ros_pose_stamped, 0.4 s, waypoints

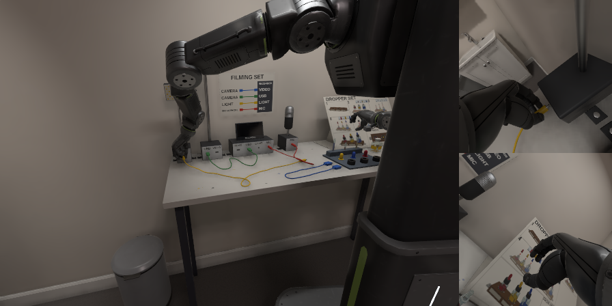R 462 -213 966, 72 -5 -69, 69 11 71, 30, tips 12 18 104, 20 61 105, 5 61 105, -8 33 56, -18 33 50. L 408 596 864, 15 -15 -98, 18 -97 18, 6, tips 12 -32 104, 20 -50 105, 4 -50 105, -9 -36 47, -18 -35 43. Base. Camera -418 395 1164, 94 -1 -33, -2 -100 -4
right_pose: {position: {x: 0.4619, y: -0.2129, z: 0.9656}, orientation: {x: 0.620, y: 0.680, z: 0.245, w: 0.307}}
right_gripper: {position: 0.0302}
right_thumb: {thumb_x: 0.0124, thumb_y: 0.0179, thumb_z: 0.1043}
right_index: {index_x: 0.0203, index_y: 0.0607, index_z: 0.1053}
right_middle: {middle_x: 0.0054, middle_y: 0.0607, middle_z: 0.1049}
right_ring: {ring_x: -0.0079, ring_y: 0.0335, ring_z: 0.0558}
right_little: {little_x: -0.0178, little_y: 0.0326, little_z: 0.0502}
left_pose: {position: {x: 0.4081, y: 0.5960, z: 0.8636}, orientation: {x: 0.989, y: 0.099, z: 0.067, w: 0.082}}
left_gripper: {position: 0.0059}
left_thumb: {thumb_x: 0.0122, thumb_y: -0.0318, thumb_z: 0.1042}
left_index: {index_x: 0.0196, index_y: -0.0502, index_z: 0.1049}
left_middle: {middle_x: 0.0040, middle_y: -0.0504, middle_z: 0.1051}
left_ring: {ring_x: -0.0087, ring_y: -0.0360, ring_z: 0.0467}
left_little: {little_x: -0.0183, little_y: -0.0348, little_z: 0.0430}
base: {forward: 0.0000, left: 0.0000, turn_left: 0.000}

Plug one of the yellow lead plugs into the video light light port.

right_pose: {position: {x: 0.4620, y: -0.2128, z: 0.9656}, orientation: {x: 0.620, y: 0.680, z: 0.245, w: 0.306}}
right_thumb: {thumb_x: 0.0123, thumb_y: 0.0179, thumb_z: 0.1043}
right_middle: {middle_x: 0.0054, middle_y: 0.0606, middle_z: 0.1049}
right_ring: {ring_x: -0.0080, ring_y: 0.0335, ring_z: 0.0559}
right_little: {little_x: -0.0177, little_y: 0.0326, little_z: 0.0502}
left_pose: {position: {x: 0.4142, y: 0.5969, z: 0.8633}, orientation: {x: 0.989, y: 0.103, z: 0.071, w: 0.080}}
left_gripper: {position: 0.0000}
left_thumb: {thumb_x: 0.0143, thumb_y: -0.0521, thumb_z: 0.0957}
left_index: {index_x: 0.0179, index_y: -0.0403, index_z: 0.1012}
left_middle: {middle_x: 0.0041, middle_y: -0.0405, middle_z: 0.1003}
left_ring: {ring_x: -0.0090, ring_y: -0.0354, ring_z: 0.0471}
left_little: {little_x: -0.0179, little_y: -0.0348, little_z: 0.0430}
base: {forward: 0.0000, left: 0.0002, turn_left: 0.000}
